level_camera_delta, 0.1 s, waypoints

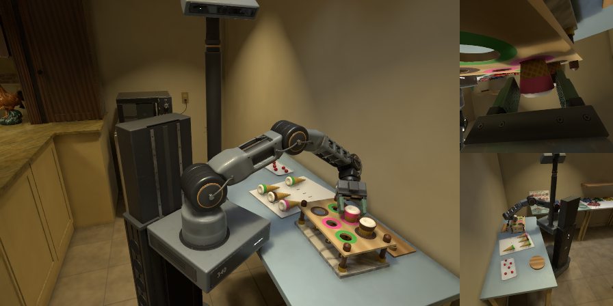R 434 528 791, -16 60 -79, 98 -1 -20, 61. Base. Camera 1522, 0 37 93, 100 -1 0

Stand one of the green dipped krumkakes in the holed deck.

R500481500500499500500 B500500500
